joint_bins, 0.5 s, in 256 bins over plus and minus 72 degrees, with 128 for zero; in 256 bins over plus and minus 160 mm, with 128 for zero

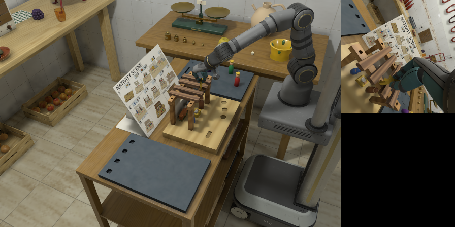R joints -29 10 12 105 -46 51 57, 454 214 256, 2 -26 -97, 100 7 0, 5, tips 13 27 105, 17 43 106, 4 46 105. Torso joints 525. Base. Camera 38 1237 1052, 37 -65 -67, -89 -46 -5

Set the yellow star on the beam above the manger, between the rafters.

124 134 126 121 123 140 147 5 128 128 128 128 128 128 128 128 128 128 128 128 128
